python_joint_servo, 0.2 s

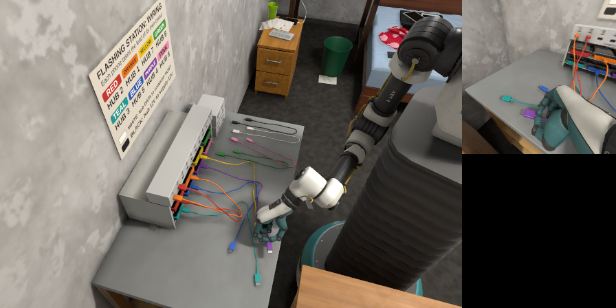R joints -12 8 100 -16 -46 78, 429 -306 826, 43 29 -86, 55 -83 0, 0, tips 18 37 106, 20 52 108, 7 44 65, -10 42 58, -22 41 53. Torso joints 438. Base. Camera 858 -117 1768, -52 -39 -76, -61 79 0
arm.servo_j([-0.202, 0.134, 1.740, -0.280, -0.807, 1.363])
arm.gripper.move(0.000)
arm.move_thumb(0.018, 0.037, 0.106)
arm.move_index(0.020, 0.052, 0.108)
arm.move_middle(0.007, 0.044, 0.065)
arm.move_ring(-0.010, 0.042, 0.058)
arm.move_little(-0.022, 0.041, 0.053)
torso.move(0.438)
base.move(0.000, 0.000, 0.000)

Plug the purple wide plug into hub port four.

arm.servo_j([-0.214, 0.159, 1.834, -0.339, -0.944, 1.493])
arm.move_thumb(0.018, 0.047, 0.101)
arm.move_index(0.021, 0.043, 0.102)
arm.move_middle(0.007, 0.045, 0.063)
arm.move_ring(-0.010, 0.042, 0.057)
arm.move_little(-0.022, 0.042, 0.051)
